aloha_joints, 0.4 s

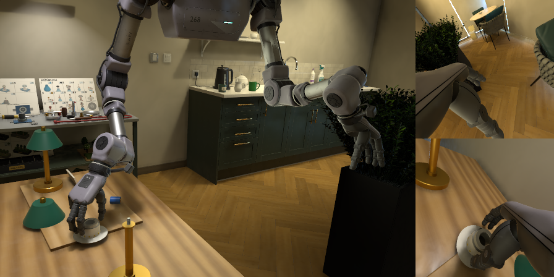R joints -30 13 83 -34 -37 83, 234 -427 810, 0 0 -100, 64 -77 0, 68, tips 15 6 125, 24 88 125, 5 89 125, -11 40 66, -27 37 59. L joints 19 2 92 146 101 -91, 534 282 1016, 19 -4 -98, 8 -100 5, 96, tips 15 12 123, 26 -105 124, 5 -106 125, -16 -106 122, -40 -102 103. Torso joints 660. Base. Camera 1093 -501 1303, -86 43 -27, 43 90 5
[0.327, 0.032, 1.597, 2.556, 1.762, -1.593, 1.00, 0.015, 0.012, 0.123, 0.026, -0.105, 0.124, 0.005, -0.106, 0.125, -0.016, -0.106, 0.122, -0.040, -0.102, 0.103, -0.519, 0.224, 1.444, -0.597, -0.638, 1.457, 0.71, 0.015, 0.006, 0.125, 0.024, 0.088, 0.125, 0.005, 0.089, 0.125, -0.011, 0.040, 0.066, -0.027, 0.037, 0.059, 0.660, 0.000, 0.000, 0.000]

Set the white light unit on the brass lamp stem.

[0.327, 0.032, 1.597, 2.556, 1.762, -1.593, 1.00, 0.015, 0.012, 0.123, 0.026, -0.105, 0.124, 0.005, -0.106, 0.125, -0.016, -0.106, 0.122, -0.040, -0.102, 0.103, -0.490, 0.216, 1.363, -0.643, -0.592, 1.504, 0.63, 0.015, 0.011, 0.125, 0.024, 0.083, 0.125, 0.005, 0.084, 0.125, -0.011, 0.040, 0.066, -0.027, 0.037, 0.059, 0.660, 0.000, 0.000, 0.000]
